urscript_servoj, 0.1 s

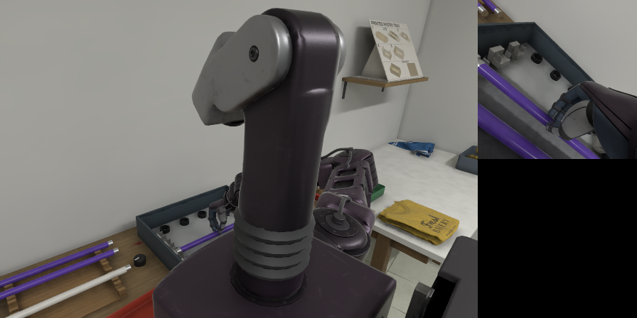R joints 98 77 -119 107 54 -43 54, 489 -352 51, 0 1 -100, 100 -8 0, 5, tips 13 31 104, 20 48 105, 5 49 105, -9 33 55, -18 33 50. Torso joints 659. Base. Camera -77 179 591, 63 -68 -38, -72 -69 4
servoj([1.7184, 1.3388, -2.0712, 1.8745, 0.9504, -0.7441, 0.9419])
rq_move(238)
set_thumb([0.013, 0.031, 0.104])
set_index([0.020, 0.048, 0.105])
set_middle([0.005, 0.049, 0.105])
set_ring([-0.009, 0.033, 0.055])
set_little([-0.018, 0.033, 0.050])
set_torso([0.659])
set_base([0.000, 0.000, 0.0000])

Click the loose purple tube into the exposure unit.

servoj([1.6947, 1.3306, -2.0752, 1.8608, 0.9294, -0.7221, 0.9590])
rq_move(255)
set_thumb([0.014, 0.046, 0.098])
set_index([0.019, 0.041, 0.102])
set_middle([0.005, 0.042, 0.102])
set_ring([-0.009, 0.034, 0.053])
set_little([-0.017, 0.033, 0.048])
set_base([0.000, 0.000, 0.0001])
